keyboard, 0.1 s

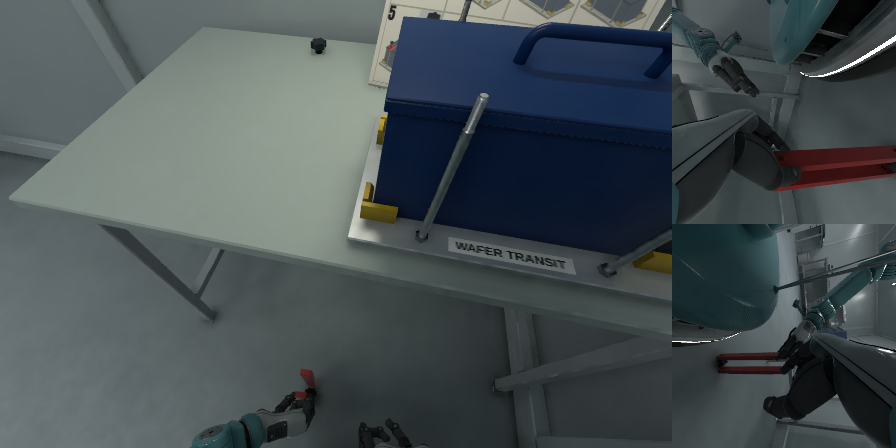R 87 754 1, -18 78 60, -98 -14 -11, 26, tips 15 19 124, 15 75 125, 6 43 74. L -83 810 58, 18 77 61, -98 14 12, 12, tips 16 -27 124, 16 -65 125, 6 -45 62. Base. Head 0 55. Camera 1054, 0 82 57, 100 0 0

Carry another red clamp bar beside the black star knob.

L> f2 x12
